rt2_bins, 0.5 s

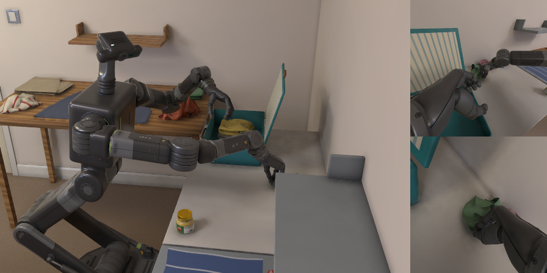R 674 52 26, -1 0 -100, 95 32 0, 0, tips 15 42 125, 22 49 125, 4 51 125, -12 47 122, -28 49 110. L 437 208 222, 1 -64 -77, -98 13 -12, 45, tips 15 -17 124, 21 -77 125, 4 -77 125, -13 -77 122, -28 -79 109. Base. Camera 648 -1471 951, -14 89 -44, 99 16 0

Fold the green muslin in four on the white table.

0 124 126 147 128 128 128 255 128 128 128 128 128 128 128 128 128 128 128 128 128 128 128 128 128 128 128 128 128 136 128 128 128 128 128 128 128 128 128 128 128 128 128 128 128 128 128 128
